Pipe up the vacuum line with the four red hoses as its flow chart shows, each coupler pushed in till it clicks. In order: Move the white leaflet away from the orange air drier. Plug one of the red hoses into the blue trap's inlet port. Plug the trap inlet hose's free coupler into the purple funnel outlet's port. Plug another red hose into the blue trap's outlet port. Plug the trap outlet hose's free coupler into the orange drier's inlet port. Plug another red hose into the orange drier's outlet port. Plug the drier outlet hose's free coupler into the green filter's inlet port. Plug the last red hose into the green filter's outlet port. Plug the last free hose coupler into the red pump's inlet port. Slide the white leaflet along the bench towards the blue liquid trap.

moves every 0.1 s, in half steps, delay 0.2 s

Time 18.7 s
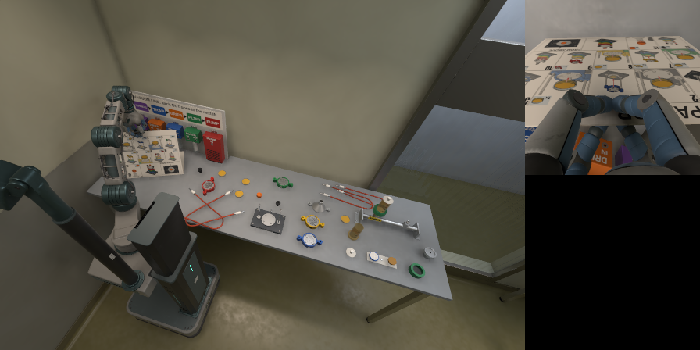C548 R338728524500600499420501560006t500489656i511500656m500514657r485500657e345676454

R497468424500502500500
R490476424500508500500
R479484426500512500500
R469488427498514499500i487499493m501488493r510499495
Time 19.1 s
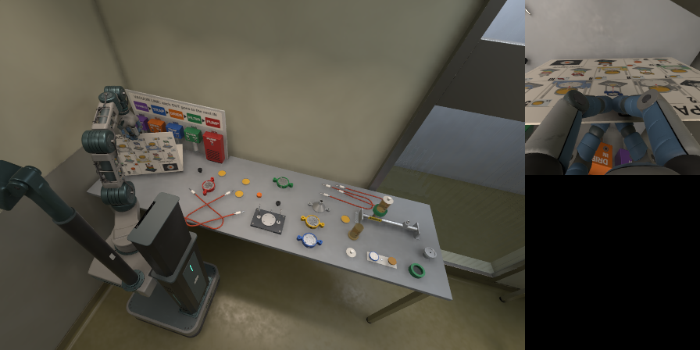C548 R339719507500600501421500561005t500489657i511500656m500513657r486500656e347669438

R465490429498516499500i488499494m501488493r510499495
R462492429499518502500t500510495i488499494m502488494r510499495
R459494430499518502500i488498494m502488494r510498495
R458496431498518499500i488498493m502488493r510498494
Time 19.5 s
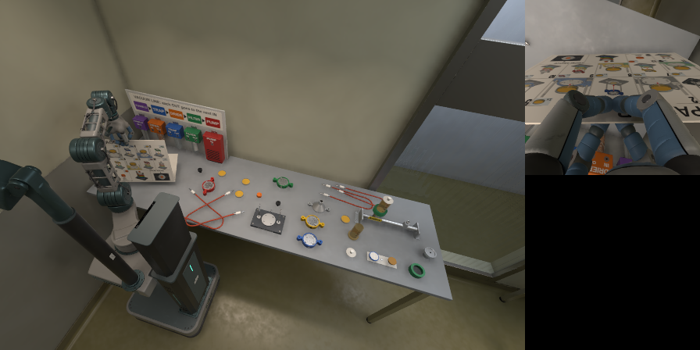C548 R334717493500600501427500568005t500489657i511500656m500513657r486500656e344667422

R458496434498518499500i488498493m502488493r510498495
R458498434500518500500i488498493m502488493r510498494
R458500431500518500500i489498494m502488494r510498495
R458500431500518500500i489498494m502488494r510498495
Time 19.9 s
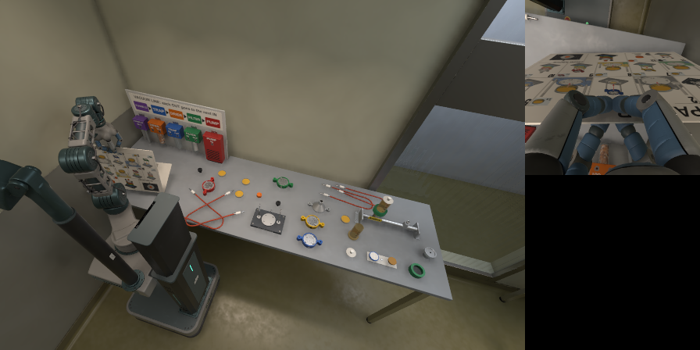C548 R324717476500600501439500579005t500490657i511500656m500513657r486500656e342667409

R458508434499516502500i489498494m503488494r510498495
R463518437497514500500t501510494i488498493m503488493r510498495
R480526466498510499500t501510494i488498493m503488493r510498495
R500530517t501510494i489498494m503488493r510498495
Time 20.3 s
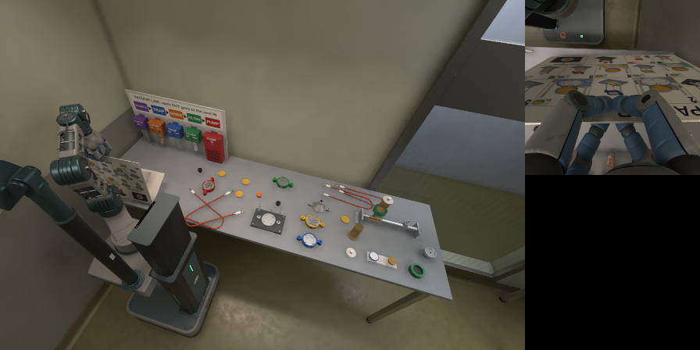C548 R315719461500600501449499586005t500490657i511500657m500513657r486500656e341669396

R516530558t501510494i489498494m503488493r510498495
R523528575t501510495i489497494m503488493r510497495
R524524573t501510495i489497494m503488493r510497495
R524526571t501510495i489497494m503488494r510497495
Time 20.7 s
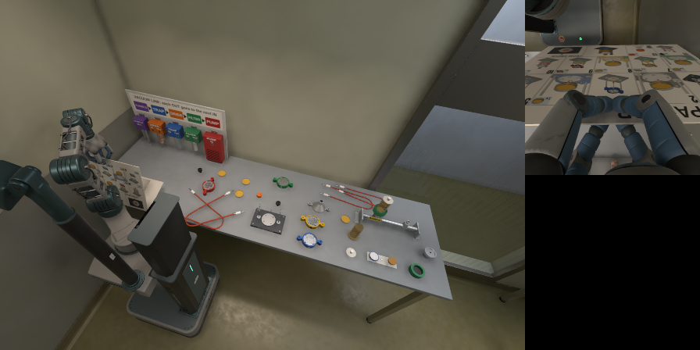C548 R315725466500600500452500588005t500490656i511500656m500513657r486500656e340668397

R520530565t501510495i489497495m503488494r510497495
R518530554t501510494i489497494m503487493r511497494
R514524536t501510494i489497494m503486492r511497493
Rt501510495i489497495m503486492r513497493
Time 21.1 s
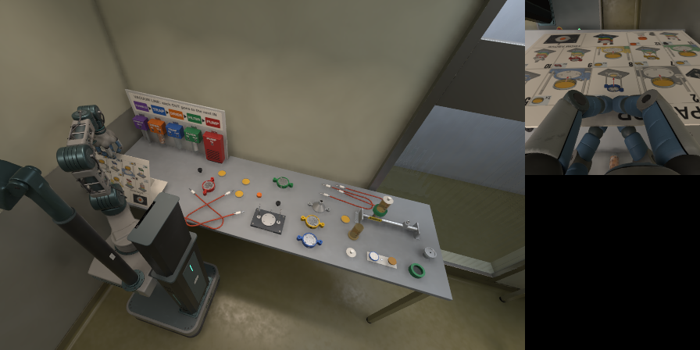C548 R320730481500600499452501588007t500490656i511500656m500515658r484500657e339667411

R503508502t501510495i489497495m503485492r513497493
Rt501510495i490497495m503485492r514497493
Rt501510495i490497495m503485492r514497493
Rt500505498i495499498m502492496r507499497
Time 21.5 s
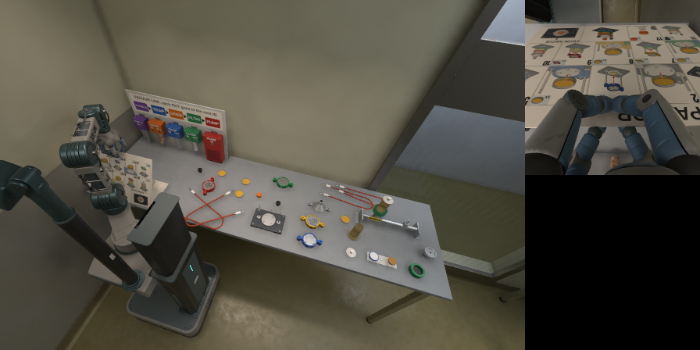C548 R321732484500600498452502588008t500489656i511500656m500516658r483500658e339667416

R498502499503500500500t500500501i500500501m500501500r500500499
R498500499t500498500i502500500m500502500r498500500
R498498499503500500500t500496500i504500500m500504500r496500500
R497492500t500487499i511500499m500509499r490500499
R501484506t500478500i520500500m500517499r482500499
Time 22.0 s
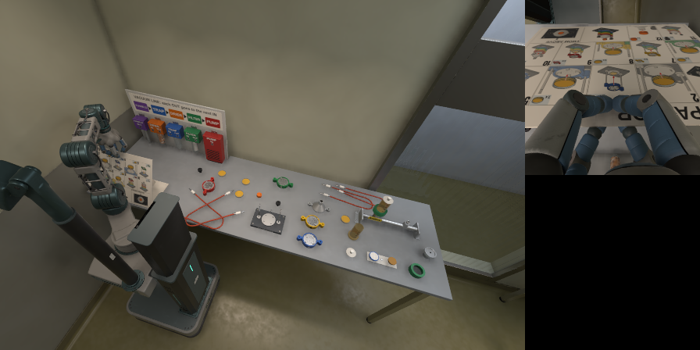C548 R321732485500600498452502588010t500489657i512500657m500518658r481500658e339667416

R504476512t500483501i516500501m500517499r482500499
R504470515t500491501m500514498r486500498
R506464516t500499501m500508498r496500500e486502517
R518464513498502499500m500499499r505500500e473502510
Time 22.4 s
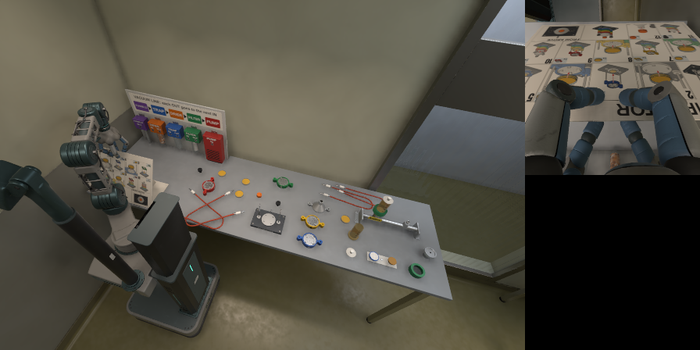C548 R321729486500600499452501588043t500470657i528500657m500532658r466500657e339667417

R548466495496506502500m500494501r508500501e484500501
R579468478494512505500
R606474467494518505500m500495501
R621486463490524503500
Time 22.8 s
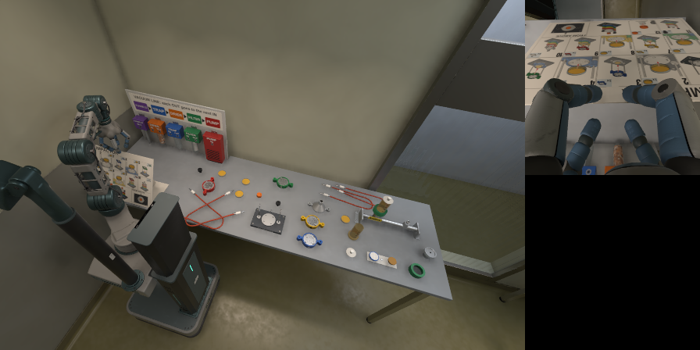C548 R326721488500600497454503589049t500468658i531500657m500536656r465500657e335667419

R624492463490526503500
R624500460490528503500
R625510458492532504500
R623518457492532504500
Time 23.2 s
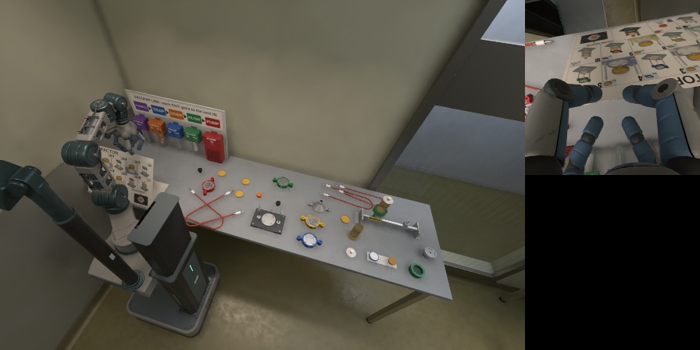C548 R350717480494600492468506595044t500469658i531500657m500532657r468500657e342667416

R623524457492532504500
R623528457493534503500
R620532455493532503500
R618536454494530501500
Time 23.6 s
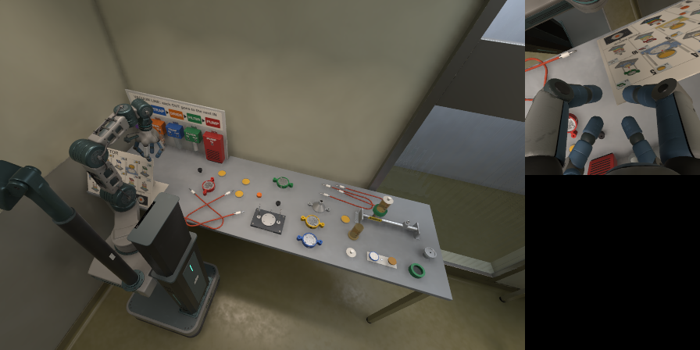C548 R376719472488599489490510599044t500469658i531500657m500531657r469500657e348667418

R618540454496528499500
R615542454497526500500
R614544453498524499500
R612548452498522496500
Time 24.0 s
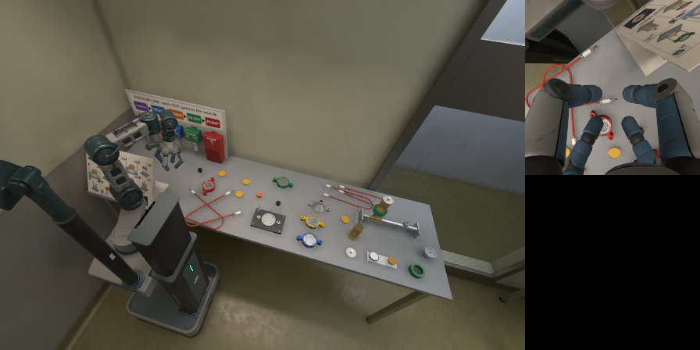C548 R402726462484598489512513598044t500469658i531500657m500531657r469500657e358667423

R611552451499518494500
R609554449500516493500
R606554450501514491500e572514509
R604556449501514491500
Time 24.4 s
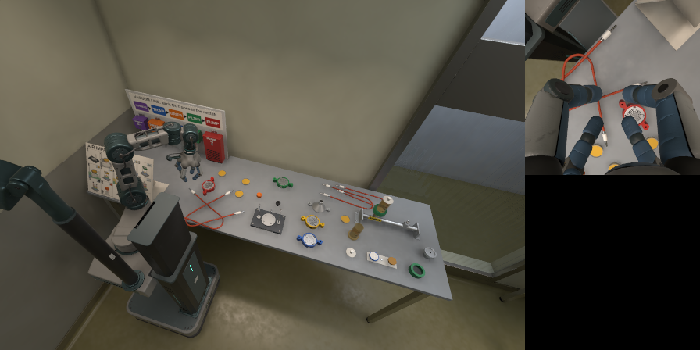C548 R426736453483598491528514595044t500469658i531500657m500531657r469500657e373667428

R602560449501512491500
R602564449502510490500
R599572453503510485500
R592578457504508483500
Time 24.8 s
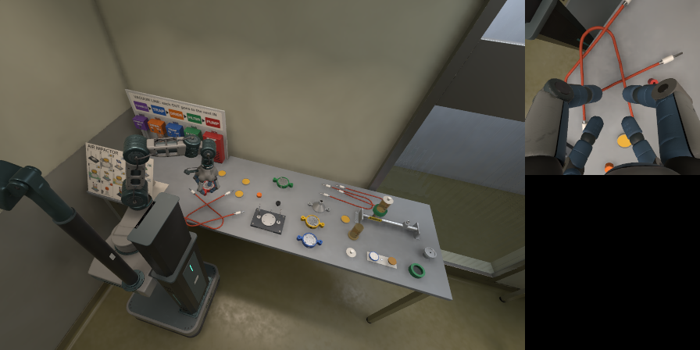C548 R449748442486599493538512592044t500469658i531500657m500531657r469500657e389671429

R581586462507506483500
R569588468507506483500
R548578477507504483500
R528560488508502486500
